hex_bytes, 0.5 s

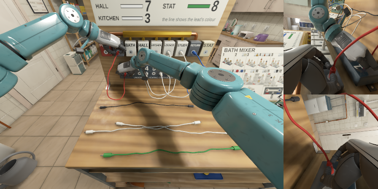R -104 302 527, -12 79 60, -99 -12 -4, 6, tips 21 33 105, 18 62 108, 7 46 62. L -127 169 530, 9 75 66, -100 9 4, 7, tips 19 -31 106, 18 -62 108, 6 -46 63. Base. Head 0 41. Camera 412, 0 66 75, 100 0 0

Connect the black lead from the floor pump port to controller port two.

8858254B18477F8858DFE7D87BE80D7F98397FE8007F886A9788C554172A7DD715DF87F28338017F37C17F4800816869800800800800800
